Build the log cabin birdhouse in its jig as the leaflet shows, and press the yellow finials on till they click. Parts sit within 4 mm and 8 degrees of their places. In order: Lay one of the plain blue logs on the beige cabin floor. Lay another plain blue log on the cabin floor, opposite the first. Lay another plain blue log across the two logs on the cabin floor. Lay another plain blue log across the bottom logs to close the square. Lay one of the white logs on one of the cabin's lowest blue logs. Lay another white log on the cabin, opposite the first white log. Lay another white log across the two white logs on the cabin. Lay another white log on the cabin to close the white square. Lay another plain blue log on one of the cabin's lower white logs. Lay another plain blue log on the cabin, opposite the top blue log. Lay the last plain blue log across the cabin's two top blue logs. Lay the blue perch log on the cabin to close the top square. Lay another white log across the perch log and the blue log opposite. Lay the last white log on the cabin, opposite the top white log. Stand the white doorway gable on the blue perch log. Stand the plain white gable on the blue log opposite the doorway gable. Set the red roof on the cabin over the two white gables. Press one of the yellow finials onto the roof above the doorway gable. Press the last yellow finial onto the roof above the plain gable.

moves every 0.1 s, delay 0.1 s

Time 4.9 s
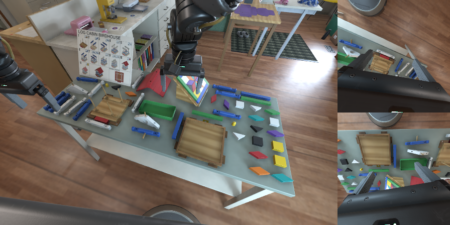C551 R510593355500600500400500510110e549494306 L393594334500600500400500510110e365502283 E506551

hold
R500497500 L500497500
R500491500e500491500 L500491500e500491500
R500483500e500482500 L500483500e500482500
R501475499e500476500 L500475499e500476500
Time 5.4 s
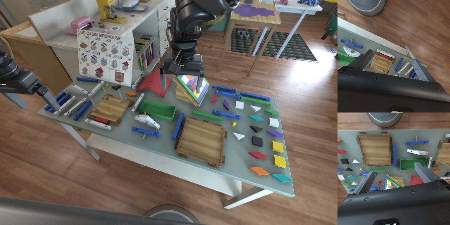C551 R510592355500600500400500510110e549495306 L393593334500600500400500510110e365503283 E506551

R501471499e501474498 L501471499e501475498
R500473500e501475498 L501473500e501475499
R500477500e500477500 L500477500e500477500
R500479500e500478501 L500478500e500477500
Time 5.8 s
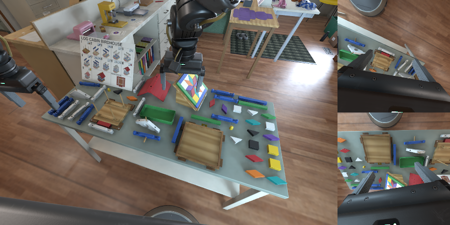C551 R510591355500600500400500510110e549493306 L393592334500600500400500510110e365501283 E506551

R500477500e500477500 L500477500e500477500
R500480500e500479501 L500480500e500479501
R501486500e500483502 L500486499e499483502
R501494500 Le499491502
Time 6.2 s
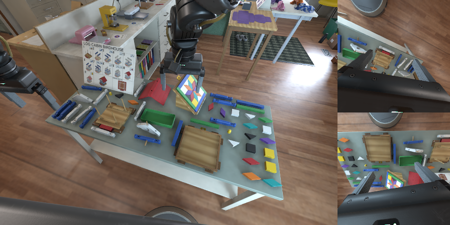C551 R510592355500600500400500510110e549494306 L393593334500600500400500510110e365503283 E506551

R500499500 L500499500
hold
hold
hold
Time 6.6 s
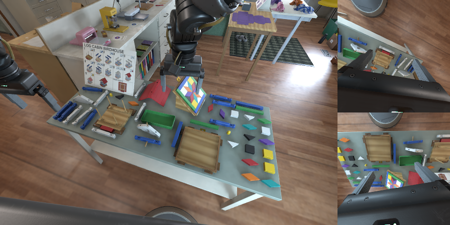C551 R510593355500600500400500510110e549494306 L393594334500600500400500510110e365502283 E506551

R501499499500521500500 L498495496501504499460
R501499499500543500500e513510510 L495491492503508498460
R500500500500554500500 L492487487504512497460
R499500500500554500500e517518516 L490486484505516497460
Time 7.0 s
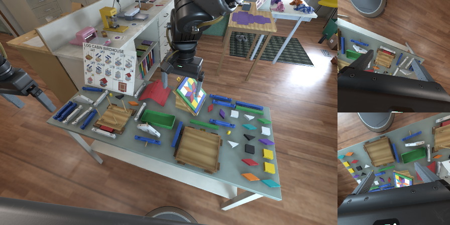C551 R510593355500600500411500545110e551495308 L392592332502600502401501517099e363503280 E506551

R500500499500555500500 L489486482506518498460e483507464
R500500499500555500500 L491489483506519498460e487504465
R501500500500555500500 L492490484506518499461e490505467
R501500500500555500500 L493492485506518500500e492504469
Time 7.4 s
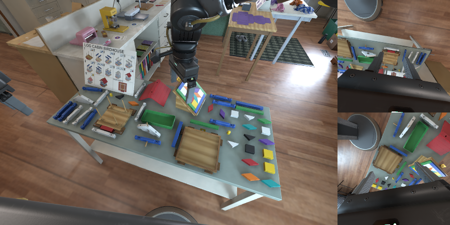C551 R510593355500600500458500591110e556502314 L388587326506599509407502538055e357506266 E506551

R501500500500554500500 L494494486506518501500e494502471
R502500499500552500460 L494495487506518501500e494504472
R513501495500538500460 L495497488507518501500
R527501489500524500460 L496498488507519501500
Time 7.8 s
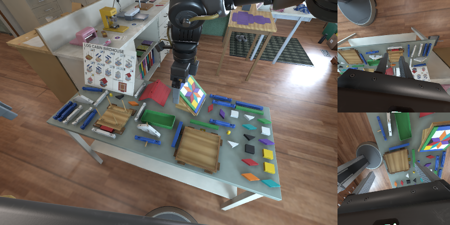C551 R511593355500600500539500592110e559506317 L385584320509598517422497562030e354508253 E506551

R541501485500517500460 L497500488507519502500
R549502482500517500460 L498501489506518502500
R552503481500518500460 L499502490507518502500
R552503480500519500467 L498503491507518502500
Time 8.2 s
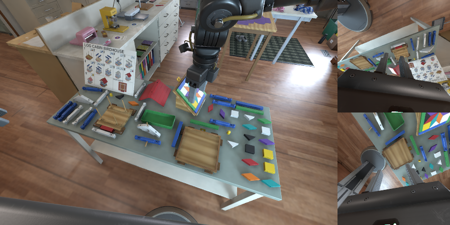C551 R527594349499600501562500579056e576506317 L384585316513596523441489580030e350514244 E506551

R550503480499519500500 L498506492507518502500
R551503480499519500500 L499508492507517502500
R551503480499518499500 L502510494508517501500
R552503480500518499500e546501477 L505511496508518500500
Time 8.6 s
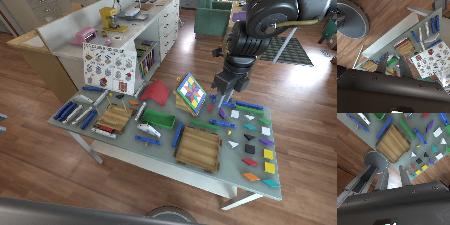C551 R548595341499600500580500559030e598508312 L384587312517594529463479590030e349520235 E506551

R552502480500519500500e545501474 L508513499508518500500
R552502480500519500500e543498470 L509515501508518499500
R551503480499519500500e539497468 L512516505508518499500
R550503481499519500500e537500467 L515516508507518498500
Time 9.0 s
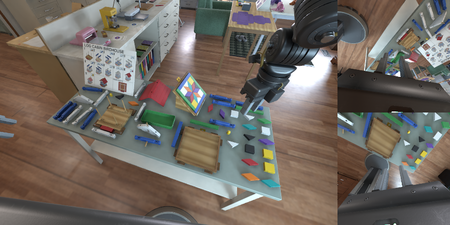C551 R569596334499600501593500537030e616509302 L387593312526590534486468594030e348525230 E506551

R551503481499519500500e538506466 L518515512506518499500
R551503481500518499500 L520514515506518499500
R551503481500518499500 L522513518505518500500
R550503481500518500500 L522511520504519501500
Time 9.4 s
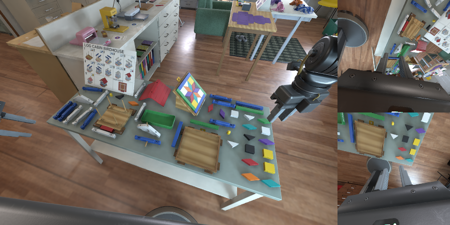C551 R589597326500600501599500511030e632510288 L394599317536587534509460591030e345531235 E506551

R543503484499516500500 L522508520503519503500
R534502488499513499500 L521506520502519504500
R519501494500507499500 L518505520501518506500
L515504519501517506500
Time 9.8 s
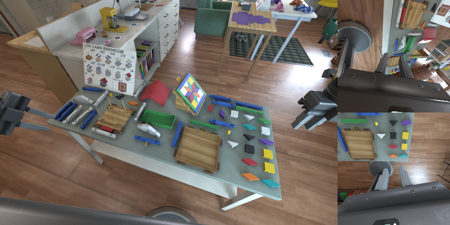C551 R605598320499600500600501491030e643516276 L402602325541587527535458584030e342541251 E506551

L511502514501514506500
R499499500 L507501508500509505500
L506500505500507504500e505512523
L506499504500507503500e504502517
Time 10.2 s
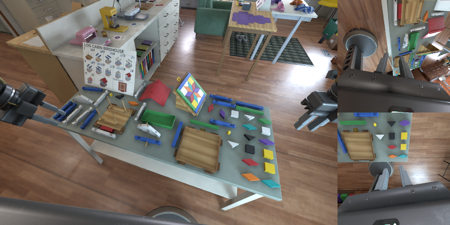C551 R606598320500600500600500490030e645517273 L407603330538590520552461576030e344554268 E506551

Re499499501 L505499505500507503500e504493515
L506500506500508505500e505489516
Re499500500 L506499508501510506500e507486520
L507498508501512507500e509484522
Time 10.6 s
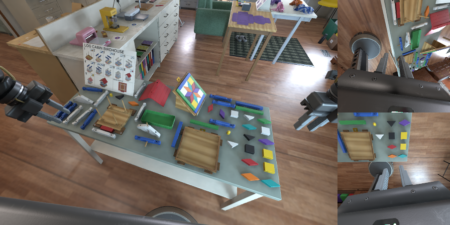C551 R606599320500600500600500490030e644517274 L409603333535592517562464570030e346553275 E506551

L508498508500514508500e509479524
L508497508500516509500e513477527
L508497507501518509500e514477525
L507497506501518509500e513478522
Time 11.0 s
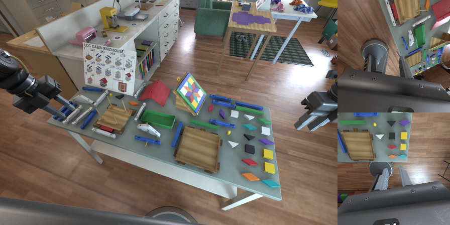C551 R606598320500600500600500490030e644516274 L412602336528595511578471555030e350545285 E506551

L506497505501518509500e515476521
L504497505500517509500e515477520
L504497504500517509500e516478519
L503496503500517508500e515478515
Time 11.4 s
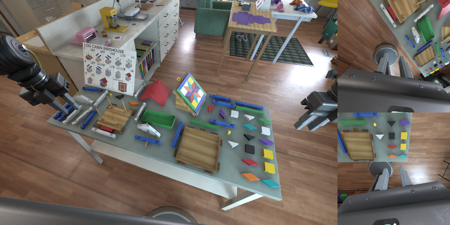C551 R606598320500600500600500490030e644516274 L414601338519598506591480536030e356536294 E506551

L503496502500518508500e515479514
L502496501500518508500e515479512
L501496500500518508500e516478511
L499496500499517507500e515478508
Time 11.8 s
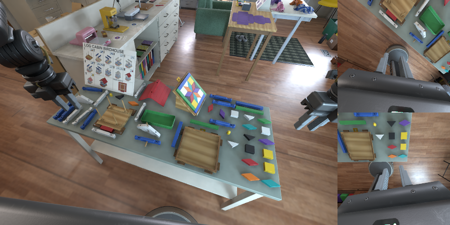C551 R606598320500600500600500490030e644516274 L415600339509600502599491512030e362528300 E506551

L499497500499514506500e512482506
L499498500499511504500
hold
L499500499500502501500
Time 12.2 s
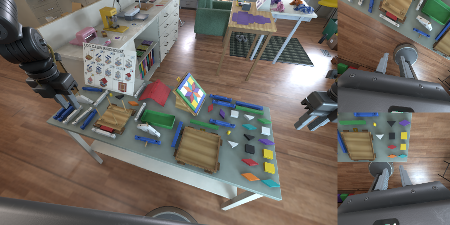C551 R606598320500600500600500490030e644516274 L415598339500600500600500491030e367520303 E506551

L499500499
hold
hold
B500500502
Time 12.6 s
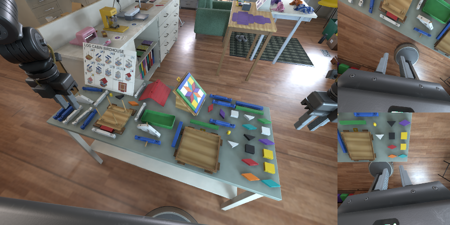C551 R606598320500600500600500490030e644516274 L414598339500600500600500490030e367520303 E506551

B500500509
L500500500 B500500520
B500500532
L498500499 B500500542
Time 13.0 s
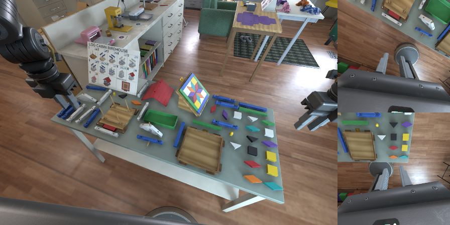C551 R606598320500600501600500490030e644516272 L414598339500600500600500490030e367520304 E506551

R498500501 B500500552
R498500501 L498500499 B500500561
B500500568
R499499500 B500500574
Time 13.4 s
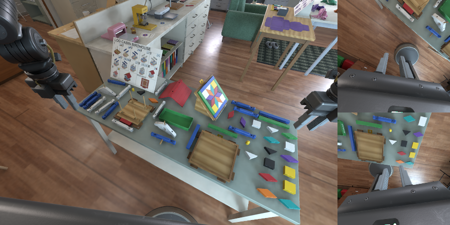C551 R606598320500600500600500490030e645516270 L414598339500600500600500490030e369520306 E506551

B500500578
B500500583
L499500499 B500500585
R499500500 B500500585
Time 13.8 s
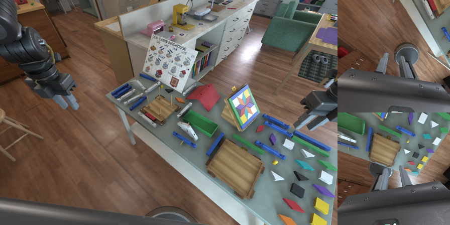C551 R606598320500600500600500490030e645516270 L414598339500600500600500490030e369520306 E506551

B500500585
B500500582
B500500579
B500500572
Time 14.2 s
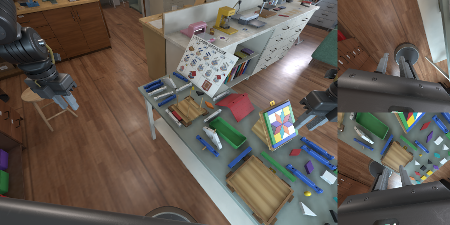C551 R605598320500600500600500490030e645516270 L414598339500600500600500490030e369521306 E506551

R501500499 B500500566
L501500500 B500500557
B500500549
R501500499 B500500539
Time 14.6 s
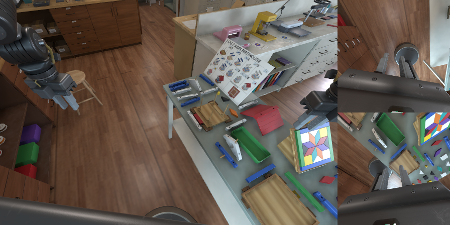C551 R606598320500600500600500490030e645516272 L414598339500600500600500490030e368521305 E506551

R501500499 L501499500 B500500529
L502499500 B500500518
R502500499 B501500508
L502500501 B507500501
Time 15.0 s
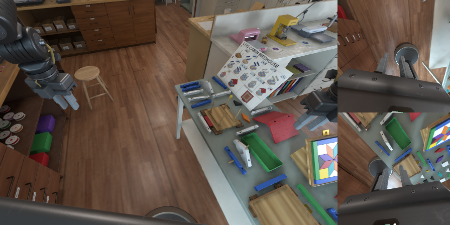C551 R606598320500600500600500490030e645516274 L414598339500600500600500490030e367520303 E506551

B517500499
B529500499
B540500500
B549500500
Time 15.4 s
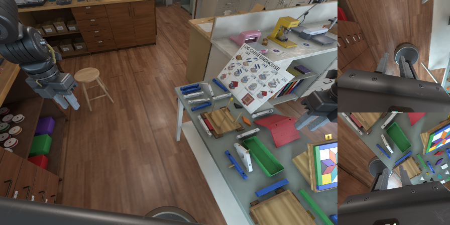C550 R606598320500600501600500490030e644517273 L415598340500600501600500490030e367521302 E506551

B557500500
B564500500
B568500500
B571500499
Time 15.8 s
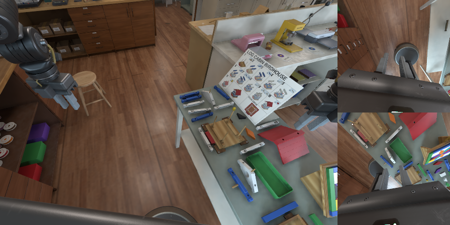C551 R606598320500600501600500490030e644517271 L415598339500600500600500490030e367520300 E506551

B571500499
B569500500
R500500500 B564500500
B559500500
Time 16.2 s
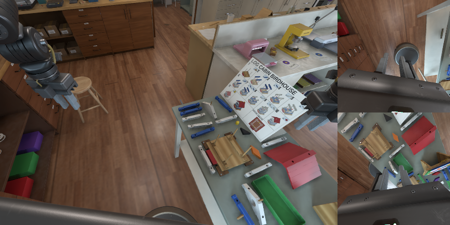C551 R606599320500600500600500490030e644516270 L414598339500600500600500490030e367520298 E506551

B551500500
B540500500
B530500500
B518500500
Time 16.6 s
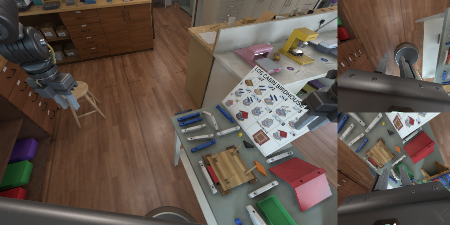C551 R606599320500600500600500490030e644516273 L414598339500600500600500490030e367520302 E506551

B508500498
B501500489
B499500474
R501500498 L501499499 B499500456
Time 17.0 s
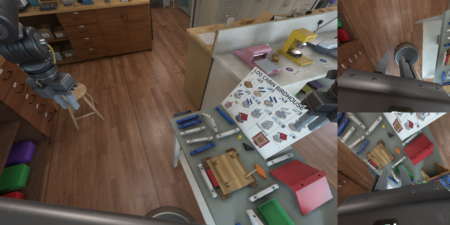C551 R606598320500600500600500490030e644517275 L415598339500600500600500490030e367520302 E506551

R503501500 B500500443
L504500502 B500500433
L503499501 B500500428
R500500498500501500500 B500500427
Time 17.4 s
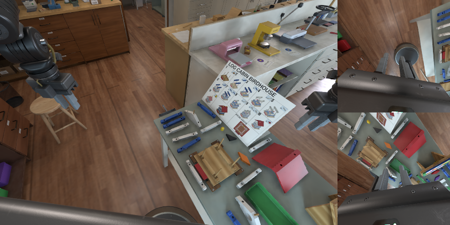C551 R606599319500600500600500490030e643517277 L415598339500600500600500490030e365520299 E506551

L499499498500501500500 B500500430
B500500439
L499501500500500500500 B500500450
B500500467
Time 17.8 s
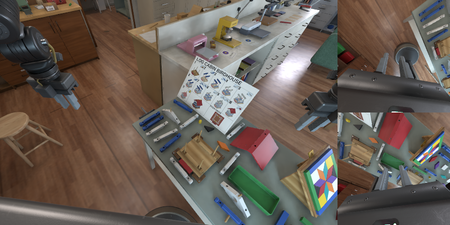C551 R606598319500600500599500489030e643517276 L415598339500600500599500489030e366520301 E506551

R499499501 L498500500 B500500484
R498499501 L497500499
R497499501500499500500
hold
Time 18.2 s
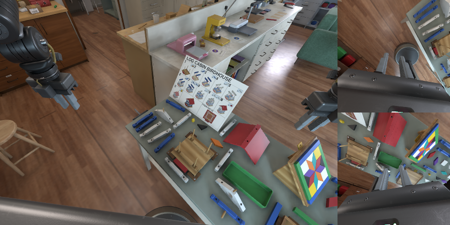C551 R606598320500600500599500489030e644517274 L414598339500600500599500490030e367520303 E506551

hold
hold
hold
hold
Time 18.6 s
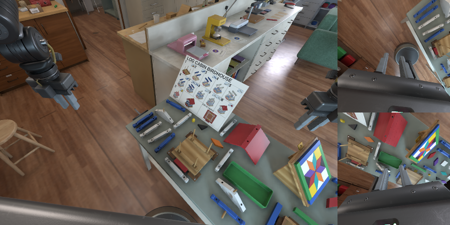C551 R606599320499600500600501490030e644517274 L414598339500600500599500490030e367520303 E506551

hold
R499501500 L499502500
R500507500e500507500 L500507500e500507500
R501516500e500516500 L501516500e500516500
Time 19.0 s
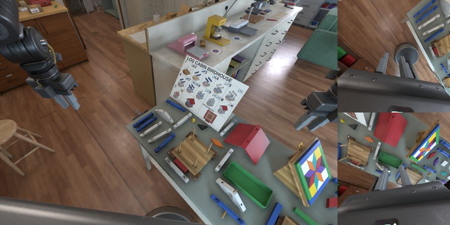C551 R606599320500600500600500490030e645517274 L415598339500600500599500490030e367520303 E506551

R501523500e500523500 L501523500e500523500
R500525500e500525500 L500525500e500524500
R499523500e500523500 L499522500e500523499
R499517500e500518499 L499516500e500518499
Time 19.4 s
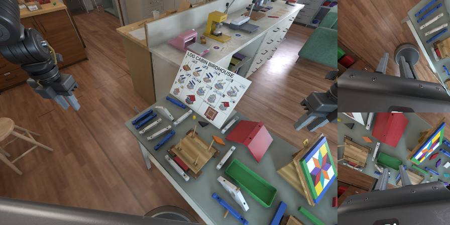C551 R606599320500600500600501490030e644517274 L415599339500600500599500490030e367521303 E506551

L500507500
hold
hold
hold
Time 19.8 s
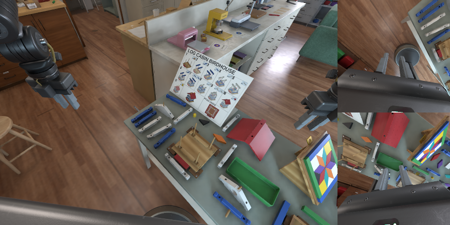C551 R606598320500600500600501490030e644517274 L415598339500600500599500490030e367520303 E506551

hold
E497501
E480504
E453509
E432512
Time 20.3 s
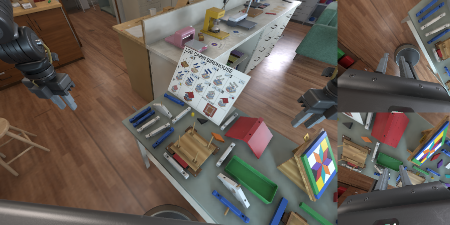C551 R603598324500600500600501494030e643517279 L411598336500600500600500493030e365520298 E504551

E429513
E449509
hold
hold
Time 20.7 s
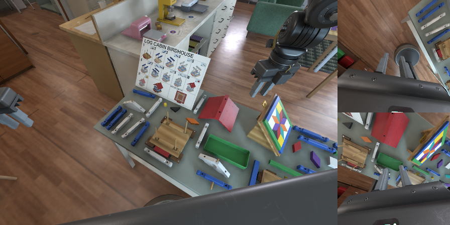C554 R577598348499600500598501520030e627516315 L388597310500600500598500519030e353520262 E489554

hold
hold
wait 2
R510504512500505500500 L506510509500503500500e506496511
R520509525500510500500 L511520519500507500500e511496523
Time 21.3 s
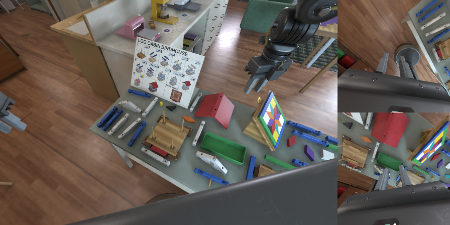C554 R574598349499600500598501522030e625516318 L387597308500600500598500522030e353519258 E488554

R530515536500515500500 L517530529500510500500e515503535
R534519541500518500500 L520534535500511500500e517510540
R537519542500520500500 L521538536500512500500
R536518538500520499500 L520538535501512500500
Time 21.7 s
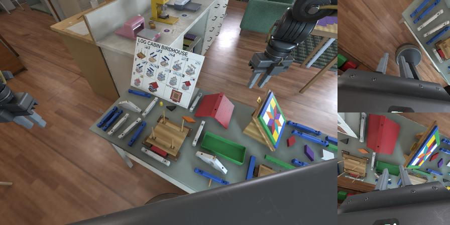C554 R584603362499600500600501504030e626520319 L392608318500600500600500510030e358520271 E488554

R536517534501520499500 L520537535501512500500
R536518531501520499500 L520537535501512500500
R537519529501521500500 L521538536501513500500
R536519526501520500500 L522537536501513500500
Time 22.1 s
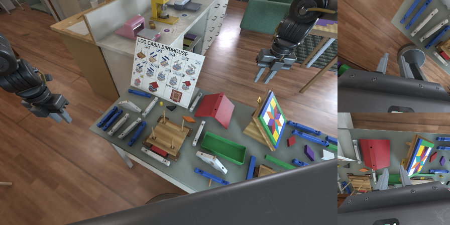C554 R597609375499600500598500479030e625526323 L399621330500600499600500495030e368528288 E488554

R536519522501521499500 L522538537501512499500
R534518518500520499500 L521537536501512499500
R533518514500520499500 L520537535500512500500
R533518511501520500500 L520536535501512500500
